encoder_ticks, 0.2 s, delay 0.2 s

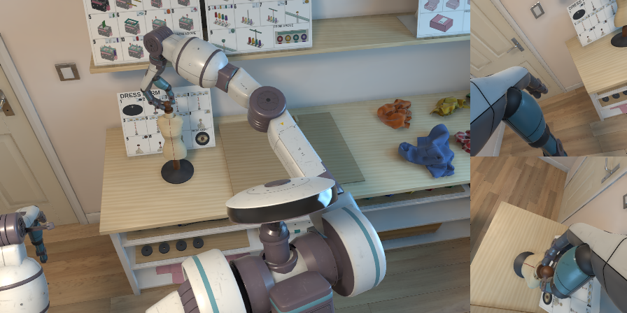R joints 138 -2 -96 35 110 -93 -25, 875 88 1203, -21 -41 -89, 40 79 -46, 22, tips 21 36 153, 34 79 154, 9 77 155. L joints 28 60 46 120 71 -103 7, 503 597 1106, 0 0 -100, -100 0 0, 119, tips 22 14 152, 30 -130 154, 6 -130 154. Torso joints 410. Base. Camera -305 301 2150, 63 -27 -73, -38 -92 1
3615,2026,959,2448,3299,995,1766,22,21,36,153,34,79,154,9,77,155,2362,2732,2568,3411,2860,872,2131,119,22,14,152,30,-130,154,6,-130,154,410,0,0,2048

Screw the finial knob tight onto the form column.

3626,2049,936,2491,3281,1018,2022,5,22,45,151,33,74,153,9,73,152,2362,2733,2568,3412,2860,871,2131,119,22,14,152,30,-130,154,6,-130,154,410,0,0,2048
